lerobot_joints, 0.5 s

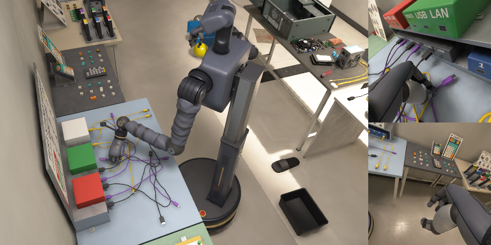R joints -16 50 40 121 84 -90 -12, 366 -398 294, -9 18 -98, 90 43 0, 16, tips 15 25 125, 15 69 126, 7 43 74, -10 40 66, -22 39 60. L joints 1 14 2 92 -27 -98 113, 411 435 15, 18 11 -98, 41 -91 -3, 0, tips 17 -39 125, 18 -49 125, 6 -44 68, -10 -40 60, -21 -39 54. Torso joints 821. Base. Camera -358 1142 1423, 30 -61 -74, -87 -49 5
{"right_j1.pos": -16.1, "right_j2.pos": 50.1, "right_j3.pos": 39.7, "right_j4.pos": 121.0, "right_j5.pos": 84.1, "right_j6.pos": -90.4, "right_j7.pos": -12.2, "right_grip.pos": 17, "right_thumb_x.pos": 14.7, "right_thumb_y.pos": 24.9, "right_thumb_z.pos": 124.6, "right_index_x.pos": 15.1, "right_index_y.pos": 68.8, "right_index_z.pos": 125.5, "right_middle_x.pos": 6.6, "right_middle_y.pos": 43.0, "right_middle_z.pos": 73.6, "right_ring_x.pos": -9.8, "right_ring_y.pos": 40.4, "right_ring_z.pos": 65.8, "right_little_x.pos": -21.6, "right_little_y.pos": 39.4, "right_little_z.pos": 59.8, "left_j1.pos": 0.8, "left_j2.pos": 13.5, "left_j3.pos": 1.6, "left_j4.pos": 92.1, "left_j5.pos": -26.7, "left_j6.pos": -97.5, "left_j7.pos": 113.0, "left_grip.pos": 0, "left_thumb_x.pos": 17.4, "left_thumb_y.pos": -39.4, "left_thumb_z.pos": 125.1, "left_index_x.pos": 18.2, "left_index_y.pos": -49.1, "left_index_z.pos": 124.9, "left_middle_x.pos": 6.5, "left_middle_y.pos": -44.2, "left_middle_z.pos": 67.6, "left_ring_x.pos": -10.0, "left_ring_y.pos": -40.2, "left_ring_z.pos": 60.0, "left_little_x.pos": -21.2, "left_little_y.pos": -39.4, "left_little_z.pos": 54.4, "t1.pos": 821.4, "forward.pos": 0.0, "left.pos": 0.0, "turn_left.pos": 0.0}

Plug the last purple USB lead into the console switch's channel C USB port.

{"right_j1.pos": -16.0, "right_j2.pos": 50.2, "right_j3.pos": 39.6, "right_j4.pos": 121.0, "right_j5.pos": 84.1, "right_j6.pos": -90.3, "right_j7.pos": -12.1, "right_grip.pos": 16, "right_thumb_x.pos": 14.8, "right_thumb_y.pos": 25.4, "right_thumb_z.pos": 124.2, "right_index_x.pos": 14.9, "right_index_y.pos": 69.0, "right_index_z.pos": 125.5, "right_middle_x.pos": 6.6, "right_middle_y.pos": 43.2, "right_middle_z.pos": 73.8, "right_ring_x.pos": -9.9, "right_ring_y.pos": 40.4, "right_ring_z.pos": 65.7, "right_little_x.pos": -21.3, "right_little_y.pos": 39.2, "right_little_z.pos": 59.3, "left_j1.pos": 0.0, "left_j2.pos": 13.2, "left_j3.pos": -0.4, "left_j4.pos": 93.6, "left_j5.pos": -25.8, "left_j6.pos": -98.7, "left_j7.pos": 109.1, "left_grip.pos": 0, "left_thumb_x.pos": 16.6, "left_thumb_y.pos": -58.6, "left_thumb_z.pos": 118.5, "left_index_x.pos": 19.5, "left_index_y.pos": -34.8, "left_index_z.pos": 118.7, "left_middle_x.pos": 6.5, "left_middle_y.pos": -45.2, "left_middle_z.pos": 63.2, "left_ring_x.pos": -9.9, "left_ring_y.pos": -41.9, "left_ring_z.pos": 56.1, "left_little_x.pos": -21.5, "left_little_y.pos": -41.2, "left_little_z.pos": 50.7, "t1.pos": 821.2, "forward.pos": 0.2, "left.pos": 0.0, "turn_left.pos": 0.0}
